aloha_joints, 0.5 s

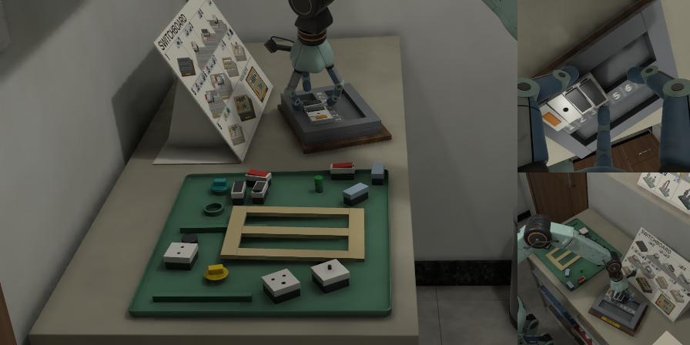R joints 38 36 87 -7 37 101, 450 -410 73, 9 -26 -96, -69 -71 13, 66, tips 0 -42 146, 34 20 147, -35 21 146. Torso joints 267. Base. Camera 293 1327 770, 15 -88 -45, -99 -12 -9
[0.661, 0.636, 1.521, -0.115, 0.643, 1.759, 0.46, 0.000, -0.042, 0.146, 0.034, 0.020, 0.147, -0.035, 0.021, 0.146, 0.267, 0.000, 0.000, 0.000]

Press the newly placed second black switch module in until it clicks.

[0.715, 0.642, 1.429, 0.100, 0.815, 1.547, 0.20, 0.000, -0.020, 0.147, 0.017, 0.010, 0.147, -0.018, 0.010, 0.147, 0.267, 0.000, 0.000, 0.000]
